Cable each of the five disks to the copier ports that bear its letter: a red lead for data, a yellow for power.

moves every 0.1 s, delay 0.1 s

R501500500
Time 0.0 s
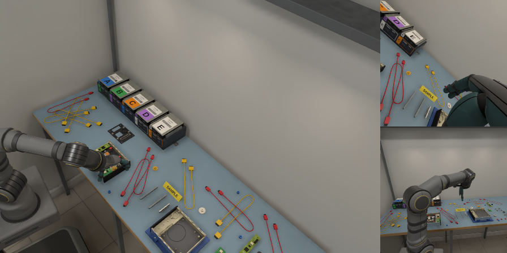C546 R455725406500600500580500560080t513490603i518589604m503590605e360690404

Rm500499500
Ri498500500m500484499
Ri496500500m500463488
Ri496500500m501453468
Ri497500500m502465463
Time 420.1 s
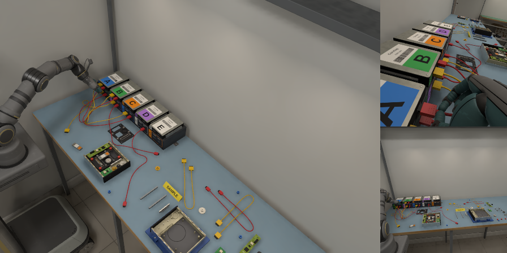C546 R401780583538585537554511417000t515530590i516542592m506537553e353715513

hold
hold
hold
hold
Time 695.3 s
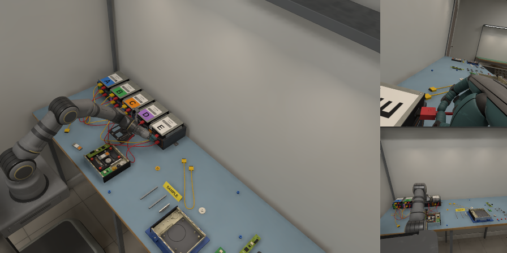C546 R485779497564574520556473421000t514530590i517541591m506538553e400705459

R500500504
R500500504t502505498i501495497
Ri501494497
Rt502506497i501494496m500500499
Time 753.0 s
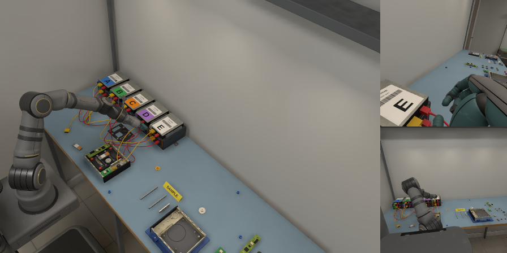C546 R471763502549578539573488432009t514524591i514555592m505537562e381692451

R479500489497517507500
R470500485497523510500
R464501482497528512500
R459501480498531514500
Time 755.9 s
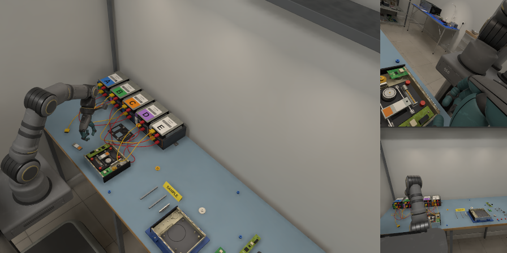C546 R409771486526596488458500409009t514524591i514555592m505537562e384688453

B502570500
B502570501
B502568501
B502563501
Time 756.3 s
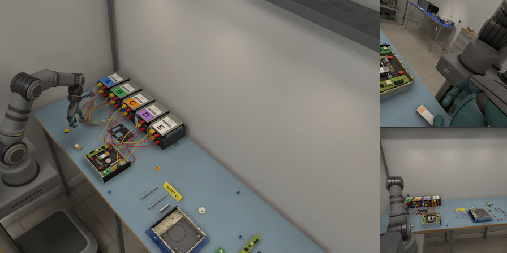C546 R389771506527596488458500409009t514524591i514555592m505537562e365688472

B502555500
B502545500
B502533500
B501521500
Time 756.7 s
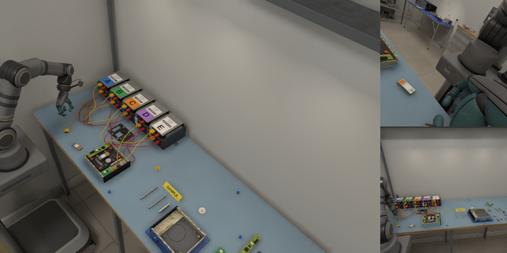C546 R373771522527596488458500409009t514524591i514555592m505537562e349688489

hold
hold
hold
hold
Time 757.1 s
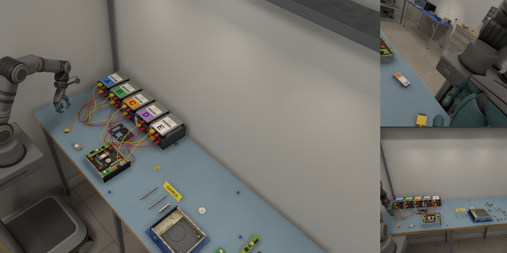C546 R370771526527596488458500409009t514524591i514555592m505537562e345688492

hold
hold
hold
R501501500500503500500
R500503501500506499500e508504501
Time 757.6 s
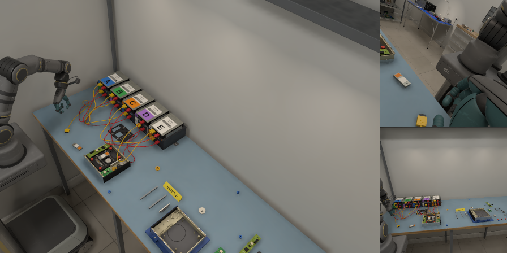C546 R370771526527596488458500409009t514524591i514555592m505537562e345688492

R500506502499513499500e517509502
R500510504499519498500e526514503
R500514505498526497500e535520503
R499517506497532496500e541525502
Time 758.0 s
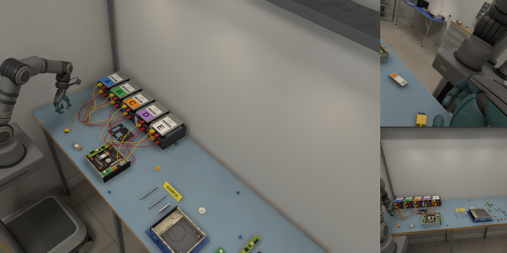C546 R370772527526595484449500414009t514524591i514555592m505537562e348690493

R499519507496536496500e544529500
R499520508495538497500e543532498
R500522507494539497500e542535497
R500523506492538498500e539537496
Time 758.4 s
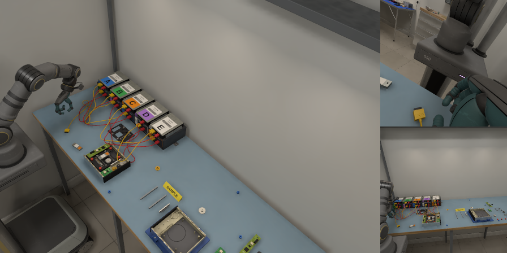C546 R369777528523593472423500436009t514524591i514555592m505537562e361698493

R501522505491535499500e534536495
R501520503491531500500e529534495
R501516502492524500500e521527496
R501512501494517500500e515520496
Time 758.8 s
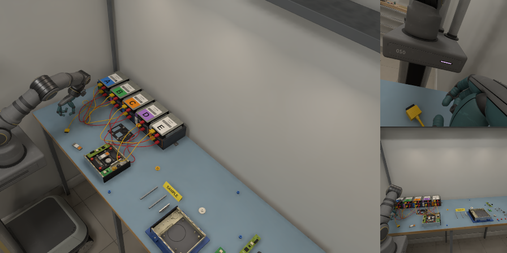C546 R369784530511590458405497469009t514524591i514555592m505537562e372709492

R501507500496510500500
hold
hold
hold
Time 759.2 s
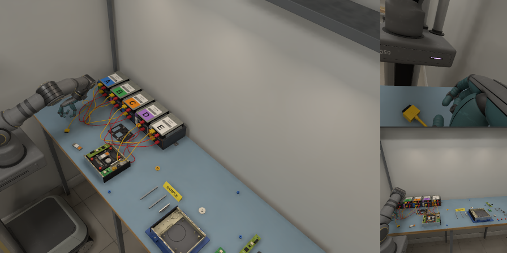C546 R369787530504587452401496484009t514524591i514555592m505537562e375714491

hold
R500504496
R501510491e506504493
R501520484500501500500e513510486
R502527478e519516480
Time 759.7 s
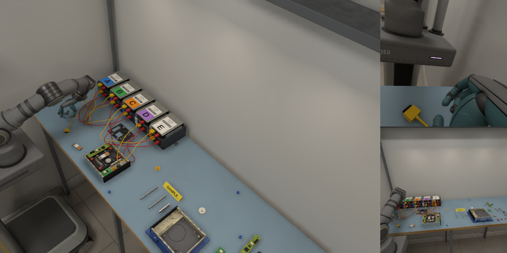C546 R369788529504587451401496484009t514524591i514555592m505537562e376714491

R501530479e520521480
R501528484e517522483
R500522491e513521489
R500515495e508515494
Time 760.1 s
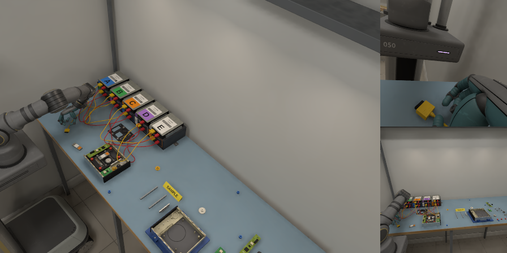C546 R369796523504587451401496485009t514524591i514555592m505537562e381719486

Re505509496
hold
hold
hold
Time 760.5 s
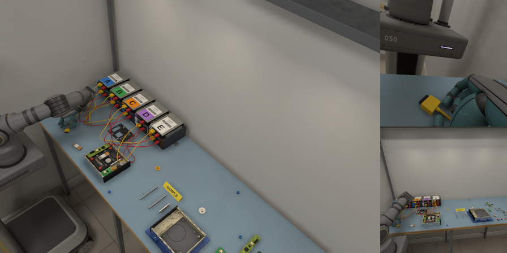C546 R369800522504587451401496485009t515524590i514555592m505537562e383723484

hold
Rt500502500i500497499
Rt500504500i501494499
Ri501495500
Ri501495500
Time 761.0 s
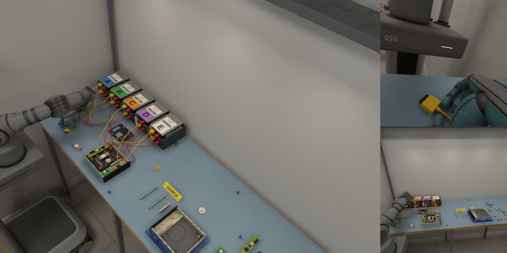C546 R369800522504587451401496485006t515526590i515552591m505537562e383723484

Ri500495500
Rt499502500i500495500
Rt499502500i500495500
Rt500503500i501495499
